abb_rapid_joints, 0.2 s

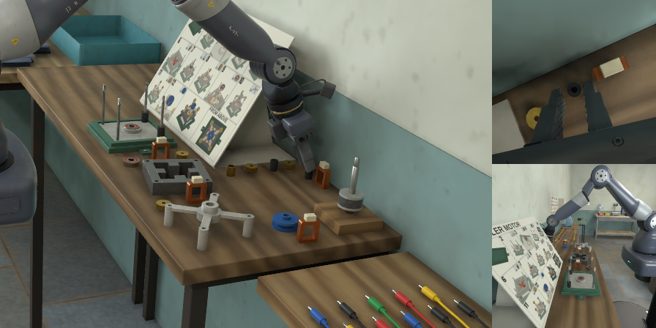R joints 2 60 67 -5 28 9, 708 -32 855, 43 -6 -90, -13 -99 0, 23. Torso joints 518. Camera -128 -1303 1442, 45 81 -37, 89 -44 10
MoveAbsJ [2.1,59.9,66.9,-5.2,27.6,9.2], vmax, fine, tool0;
g_MoveTo 22.9;
Set_torso [518.0];

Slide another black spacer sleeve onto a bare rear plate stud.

MoveAbsJ [2.1,61.1,66.9,-5.5,26.2,9.5], vmax, fine, tool0;
